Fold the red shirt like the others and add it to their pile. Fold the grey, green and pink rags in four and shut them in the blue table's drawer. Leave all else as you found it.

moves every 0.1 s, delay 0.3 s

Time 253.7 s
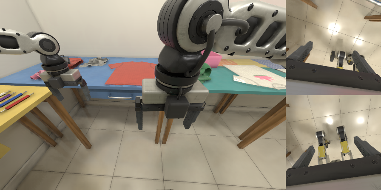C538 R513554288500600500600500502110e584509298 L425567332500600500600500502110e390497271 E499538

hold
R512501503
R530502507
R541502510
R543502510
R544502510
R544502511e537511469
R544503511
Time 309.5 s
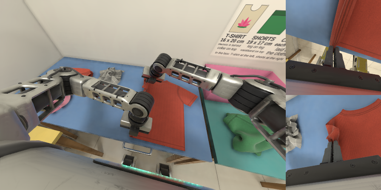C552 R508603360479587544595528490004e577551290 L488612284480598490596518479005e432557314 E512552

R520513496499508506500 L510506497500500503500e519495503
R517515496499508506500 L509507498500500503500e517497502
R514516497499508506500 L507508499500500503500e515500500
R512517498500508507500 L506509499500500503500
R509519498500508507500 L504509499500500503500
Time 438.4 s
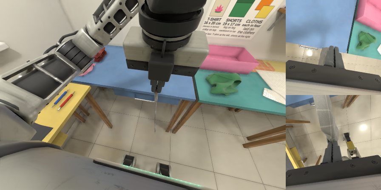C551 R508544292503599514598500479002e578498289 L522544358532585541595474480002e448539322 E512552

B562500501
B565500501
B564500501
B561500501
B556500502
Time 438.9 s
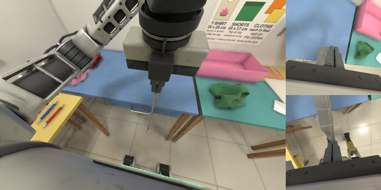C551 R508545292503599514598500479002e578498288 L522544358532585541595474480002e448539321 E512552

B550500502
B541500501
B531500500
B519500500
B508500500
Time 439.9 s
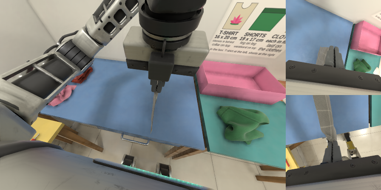C552 R508545292503599514598500479002e578498288 L522544358532586541595474480002e448539321 E512552

hold
hold
hold
hold
hold
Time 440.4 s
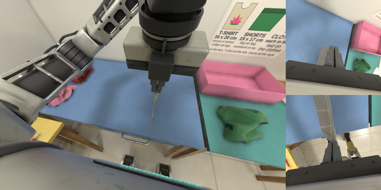C551 R508545292503599514598500479002e578498288 L522544357532585541595474480002e448539321 E512552

hold
R505513502 L506513501
R510525503500501500500 L512525502500501500500
R515525501499501498500 L517526501500501499500
R517519497499500497500 L518520497499501498500
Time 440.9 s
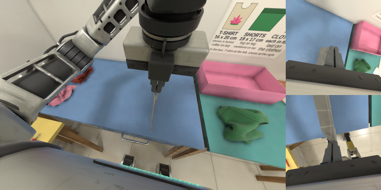C551 R508545292503599514598500479002e578498288 L522544358532585541595474480002e448539321 E512552

R518517496499500496500 L518517495499501498500
R519518496499500495500 L519517496499501498500
R521519496498500495500 L521519496499500497500
R523521495498501494500 L523521495499500497500
R524522494497501494500 L524522494499501498500
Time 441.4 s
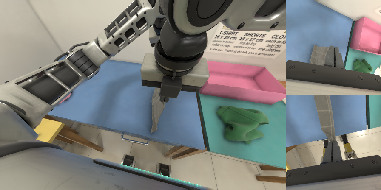C551 R515555292506599513598497479002e584505288 L529555357534585540594473479002e451546319 E512552

R524522495497500494500 L524523495499500498500
R524523495497500494500 L524523495499500498500
R524522495498500494500 L524522495499500498500
R522521495497501495500 L522520495499501497500
R521519495497501495500 L520520495499501497500
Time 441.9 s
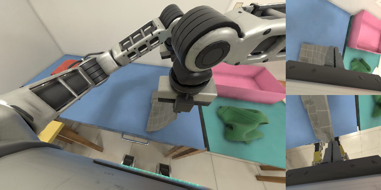C551 R528568289517598508596485479002e591510286 L543568354538585537592468480002e459551317 E512552

R520519496497501495500 L520519496499500497500
R520519496497500495500 L520518496499500497500
R520519496496500496500 L520519496499500497500
R520518496497501496500 L520519496499500497500e511504494
R520518496497501495500 L520519495499501497500
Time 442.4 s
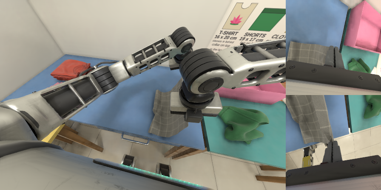C551 R541579287527596503594474479002e597516283 L555579352542584535591463480002e466556313 E512552

R518517496497501495500 L518517496499501497500
R511511497e504502497 L511511497
L504503499
hold
hold
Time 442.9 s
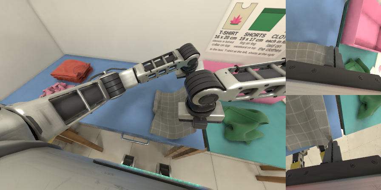C551 R551589284535594496591465480002e602522280 L566590349546582533589458480002e473559309 E512552

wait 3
L500500500
hold
hold
R491489502500500502500 L492489502500500501500
R483479504500500504500 L483479504499500503500
R480475506500500505500 L480474506499501503500
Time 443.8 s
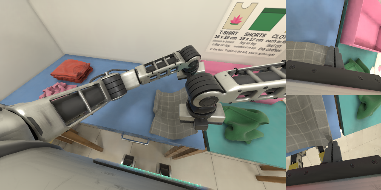C551 R552590284535593496591465479002e602521280 L567590349547582533588458480002e474559308 E512552

R480475506499500505500 L481475506499501503500
R481475506500500505500 L481475505499501503500
R481476506500501505500 L480476505499501503500
R480476505500501505500 L480475506499501503500
R479475506500500505500 L479476506499501504500
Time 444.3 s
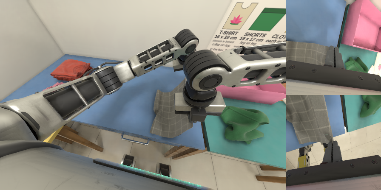C551 R543579287528596496594472480002e599517282 L558579351543585531590462480002e469555312 E512552

R476476506500500506500 L477476506500500504500
R473477507501500507500 L473477508500500505500e486484508
R471478508502500507500 L471477508500500505500e484484508
R471478508501500507500 L470478508500500505500
R471478508501500507500 L470478508500500505500
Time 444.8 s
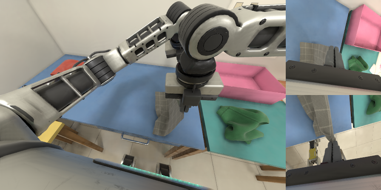C551 R531565290517598496596482479002e594511284 L546566355538588530592468480002e464549316 E512552

R470478508502500507500 L471478508500501505500
R470482507502500506500 L471482507500501504500
R471487507501500506500 L470487507500500503500
R471489508501500507500 L471489507500500503500
R471489508502500507500e483493504 L471489508500500504500
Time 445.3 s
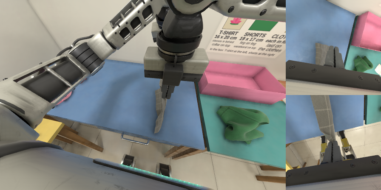C551 R515553294505600499598495479002e585506288 L529553359530591530595476479002e456541320 E512552

R470489507502500506500 L471489507500500504500e480484503
R472490506501500505500 L472489506500500503500e477484502
R483494504501500504500 L483494504e487491501
R495498501 L495498502499500501500
hold
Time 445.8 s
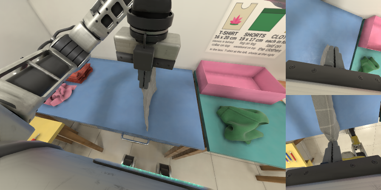C551 R499547298494600501598506479002e574503291 L513547363524592530596482479002e446536321 E512552

hold
hold
R500500500
hold
hold
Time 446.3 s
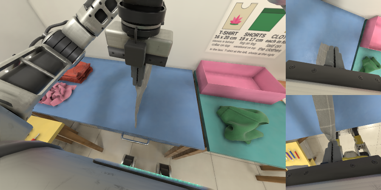C551 R496546299492600502597509479002e572502292 L511546364523593529596483479002e443534322 E512552

hold
hold
R514511497499500498500 L514512497500500499500
R529522494499500496500 L529523494500500498500
R540524492499500495500 L540524492501500497500
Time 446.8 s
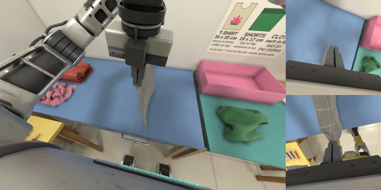C551 R496546299492600502597509479002e572502292 L511546364523593530596483479002e443534322 E512552

R544519491499500494500 L543519491501500496500
R545518490498500492500 L545518490500500495500
R546520490498500491500 L546520490500500495500
R546524491498500491500 L546523490500500494500
R545526491498500491500 L545526490501499493500
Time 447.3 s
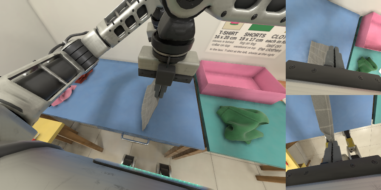C551 R514556295500600500598500479002e584507289 L528556360528591530595478479002e452539321 E512552

R542529491499500490500 L542530491501499493500
R540533491499500490500e520511487 L540533492501499493500e518516489
R537535492499500490500 L537534492501499493500e517516489
R534535493499500491500 L534535493502500494500e517516488
R530535494499500491500 L529536494502500494500
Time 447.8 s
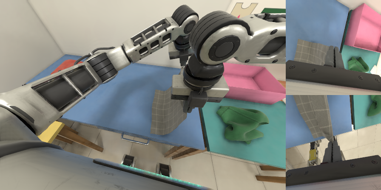C551 R536569290516599497596484479002e599513281 L551569355537588530593468480002e466546316 E512552

R524532495500500491500 L524532495501499495500
R513519496500499494500 L513520497
R504505499 L504506499
R500500500 L500500500500500499500
L500500500
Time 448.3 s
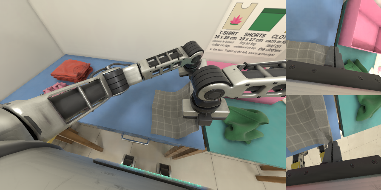C552 R554589286533594496592467480002e605522277 L569589351546583533589459480002e476554310 E512552

hold
hold
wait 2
R491500502501500500500 L489500502500500501500
R482501503501499499500 L479501504500499503500
R478501504501498499500 L475502504500499504500
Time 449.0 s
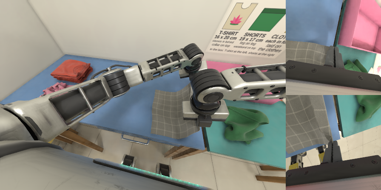C551 R555589286534594496592466480002e606522277 L569589351547582533588458480002e476555309 E512552

R479502503501498500500 L477502504499500503500
R480505503502499502500 L478504504498500503500
R480508503504498503500 L478507504498500503500
R480509503505498503500 L479509504498500502500
R480509503504498503500 L479510504497500502500e483503503
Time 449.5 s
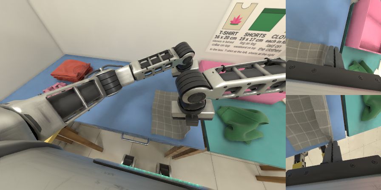C551 R545590288534594499592466481002e598523284 L558590353542585533591462481002e469557311 E512552

R480509503504498503500 L479510504497501502500e483502503
R481510503504498503500 L479510505498501502500e484503502
R482513502 L480512504498500501500
R483515502501499499500 L482515503497500499500
R483516503500499497500e476508510 L483517503497501499500
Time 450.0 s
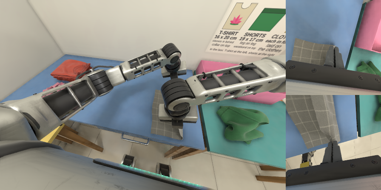C552 R534595290529595507595473482002e589527289 L547595355539588529592465482002e460559313 E512552

R483516503e476509508 L483516504498501499500
R484516502500500498500e478509507 L483516503498500499500
R484516502500500498500 L484516503498500498500
R486516502499500498500 L486516503498500498500
R489515501499500498500 L488516502498501497500
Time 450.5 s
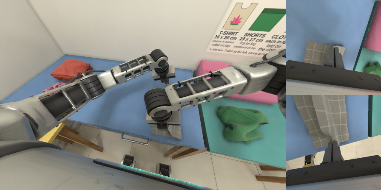C551 R525604291531595509594471483002e578532294 L537604357539589524592464483002e452563312 E512552

R490516501500499498500 L490516502498501497500
R490515501500499498500 L491515502498500497500
R494509501 L494509501
L498503500500500499500
hold
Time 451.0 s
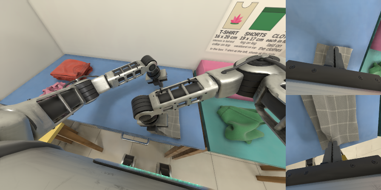C551 R518612292535593508593466484002e568537296 L530611359544588520590459484002e445567310 E512552

hold
R497505500 L497506501
R494511501 L494511501
R492514501 L492514501
R493512501500500500510 L493512502500500500510e495500497
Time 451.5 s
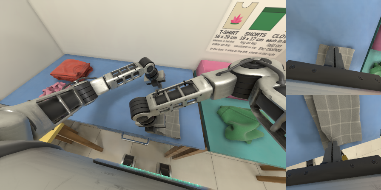C551 R517613292535593508593466484002e565539296 L529613359545587520589458484002e443569309 E512552

R495506500500500500509 L495506501500500500509
R497501500500500500512 L497500501500500500510
R497498500 L498499500
R496497501 L497498501
R492498501 L492498502
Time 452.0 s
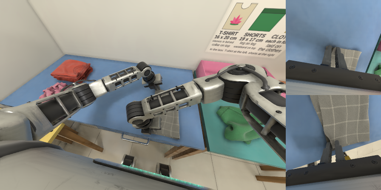C551 R513620292536593508593466484011e561543296 L525619359545587520589458484011e441570308 E512552

R487499501 L486499505
R484500501 L484500506
R483498501 L485498505
R486489502501500504500 L487489504500500502500
R490480502501500508500 L490480503499501505500
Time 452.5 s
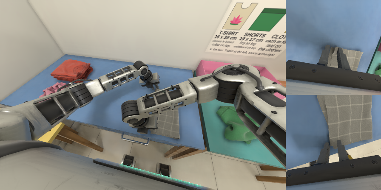C551 R510619293536593508593466484022e558543296 L522619361545587520589458485022e438570308 E512552

R492475502502500509500 L492475502499501507500
R492476502502500508500 L492476501499501506500
R495485501501500505500 L494485501
hold
hold
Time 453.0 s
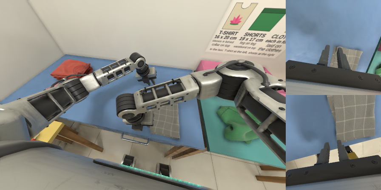C551 R502610294526596510596476483022e557541297 L515610363538590519592464484022e435566310 E512552

L500500500500500501500
hold
hold
hold
hold
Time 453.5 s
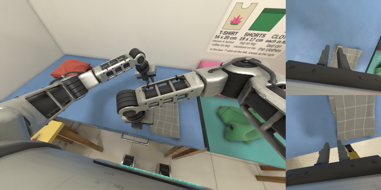C551 R502607294523597511596479483022e559539297 L514607363537591518593466484022e435564311 E512552

R513498508499494502504 L503500500500507501504
R527496516499489504507e536488497 L504499501501513503507
R533495520499487504500 L505498502502516504500
R532495519499486504504 L504497501502516504510
R531495519499486504500 L504498501502515503500
R532495519499486504503 L504498501502515503503
R532495519500486504500 L504499501501516504500
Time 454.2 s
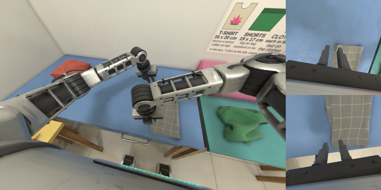C551 R511606299517598512598483497029e571536295 L515607363536592514590470469022e438562313 E512552

R532495518500486504503 L504498501502516504504
R532495518499486503500 L504498501502515504500
R532495518499486503504 L504498502502515504503
R532495519499487504500e527493479 L504498502501516504500
R532495518499487504503e523494480 L504498501501516504504
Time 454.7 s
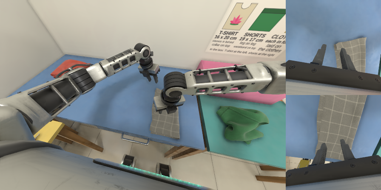C551 R529603310506599514597491523039e594531286 L517606364533594507578477442040e443558315 E512552

R532495518499486504500e520496481 L503498501502515504500
R529496519499485503500e516498484 L503499501502515503500
R519502521499484502500e505500495 L506501499502516502500
R508508523499484501500 L507505496501517501500
R502511524498483500500 L507507495501517500500e510496500
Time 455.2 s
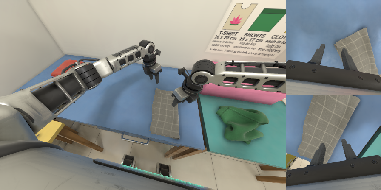C551 R546601319495599512588499547046e608528275 L519605364526596501559484421047e450554317 E512552

R502511524498482500500 L507507495501517500500
R503511524498483500500 L507507495502517500500
R503511524498483501500 L508507495501517500500
R502510524499483501500 L507507496501517500500
R503510524499483500500 L507507495502517500500
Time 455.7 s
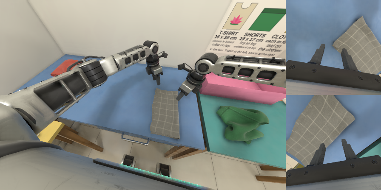C552 R552604330490599507572502570046e605530278 L522607363524597496535487407047e456552317 E512552

R503511524499482500500 L507507495502517501500
R503511524498482500500 L507507495501517501500
R503510524498483500500 L508506495501517500500
R503510522499484500500 L507506496501515500500
R502506514500490500500 L504504498501509500500
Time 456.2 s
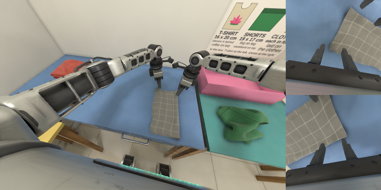C551 R554610345488599499542506590046e595536285 L527611360521597490500490400047e464552315 E512552

R501502505
hold
L500500500500500500500
hold
hold
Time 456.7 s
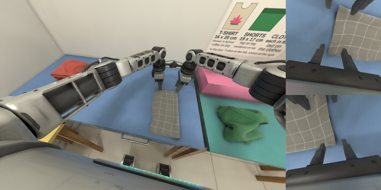C551 R555614354488599494521509597046e583540291 L530614358519597487478491403047e470551314 E512552

R499513498 L499513499
R499525497 L499524499
R499522497 L499521500
R499510499500500500493 L500510500500500500492
R499503498 L499504498
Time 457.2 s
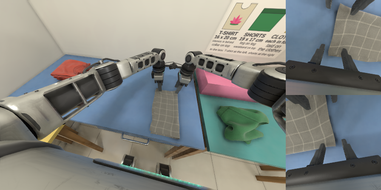C551 R555616354488599494522508597046e583542291 L529616358519597487478492403047e470552313 E512552

R499501496500500500486 L499501497500500500492
R499501496 L499500496
R500500496500500500493 L499500495500500500492
R499501495 L499501496
R499500495500500500492e505496499 L499501496500500500492
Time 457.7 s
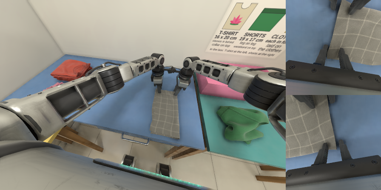C551 R554622352488599494522508597031e582545290 L529622357519597487478491403032e471554312 E512552

R499500496 L499500496
R500501496499500500492 L499500496500500500492
R499501495499500500492 L499501495500500500492
R498502493500500500495 L498502493500500500495
R499502495500500500495
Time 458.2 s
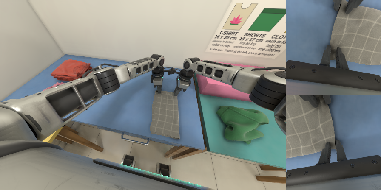C551 R554622350488599494522508597010e584544289 L528622355519597487478492403006e467556313 E512552

hold
hold
L500501500
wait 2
R501495496500500500500 L498492499
R502485493501500500500 L495483497502500500500
R503480493502500500500 L494477497e478493507
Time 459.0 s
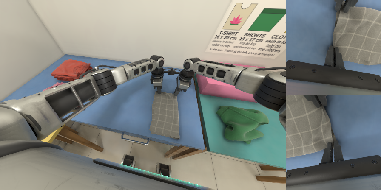C551 R553621348488599494522508597007e586543289 L528622353519597488478492403003e464558313 E512552

R503477493503500499500 L493478495502500500500
R502479490 L493480492502500500500
R501481487502500499500e515484493 L493481489502500501500
R501482485 L493482487502500501500
R501482484502500498500 L494482487502499500500
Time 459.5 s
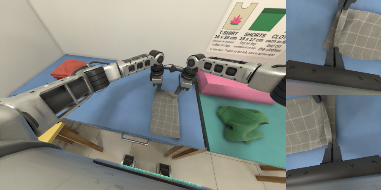C551 R553613345488599497521505598003e593538286 L526613351520598490478495403003e456556315 E512552

R501482485 L494482487502499500500
R501483486501500498500 L494483488502500501500
R502489491501501499500 L495489493
hold
hold
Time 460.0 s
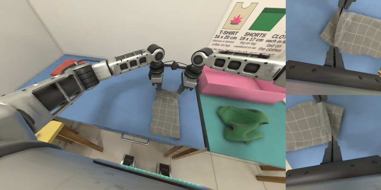C551 R551603337489599501521501598003e601531281 L525603343521598495478499402003e447555317 E512552

hold
hold
R505502500501502503500 L501508503501506504500
R507504500502505507500 L506515504501513506500
R508504500502506509500 L509518505501516507500
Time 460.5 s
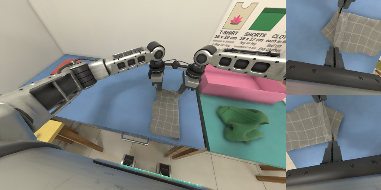C551 R551600335488599503522500598003e603529280 L524600341521598495478500402003e446554317 E512552

R506503501502506509500 L509518505501516507500
R505503501502505507500 L509518503502515506500
R505503501502504506500 L508518502502515505500
R504503501502504505500 L507518501503514505500
R504503501502504505500 L508519501503514505500
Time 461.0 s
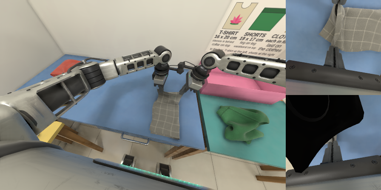C551 R553601335478597506528500596003e608532275 L527606342513599493460499408003e456553316 E512552

R504503501502504505500 L508519501502514505500
R504503501502504505500 L507517501502513504500
L503512501502509503500
R503499501
hold
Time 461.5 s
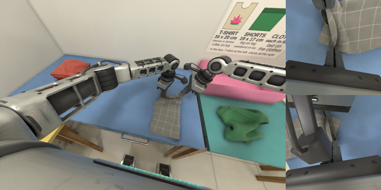C551 R554604335468594513536500593003e611535270 L533616343502600495436497424003e468554313 E512552

hold
L503503501500503501500
L507504500500506501500
L510504499500507501500
L510503500501506500513
